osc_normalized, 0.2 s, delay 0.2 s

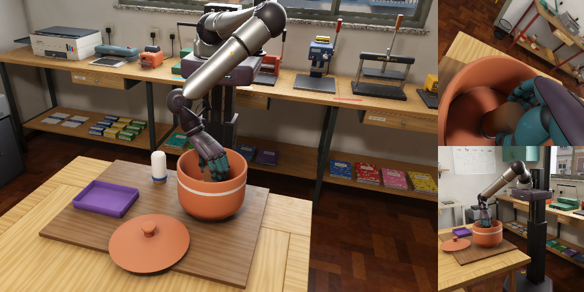R 504 139 142, 0 0 -100, 34 94 0, 54, tips 15 12 124, 21 81 125, 4 82 125, -12 82 122, -28 84 110. Base. Camera 1334 357 717, -85 -21 -49, -26 97 4

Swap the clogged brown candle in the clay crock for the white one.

[0.005, 0.006, -0.001, 0.004, 0.000, -0.656, -0.12, 0.000, 0.000, 0.000, 0.000, 0.000, 0.000, 0.000, 0.000, 0.000, 0.000, 0.000, 0.000, 0.000, 0.000, 0.000, 0.000, 0.000, 0.000]
